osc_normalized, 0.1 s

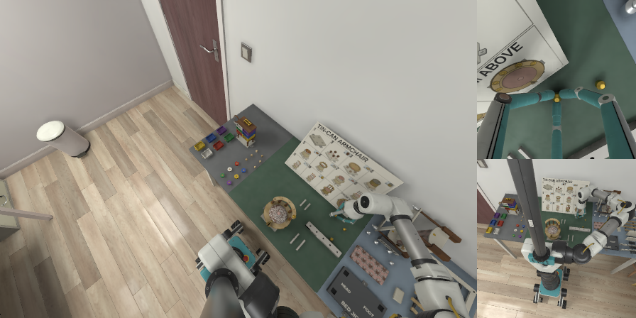R 594 -204 816, 0 0 -100, -91 -41 0, 10, tips 0 -10 199, 10 6 199, -11 7 199. Base. Camera 117 38 1771, 30 33 -89, 74 -68 -1

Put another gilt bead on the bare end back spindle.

[-0.027, 0.064, 0.086, 0.000, 0.001, 0.083, 1.00, 0.000, 0.000, 0.000, 0.000, 0.000, 0.000, 0.000, 0.000, 0.000, 0.000, 0.000, 0.000]
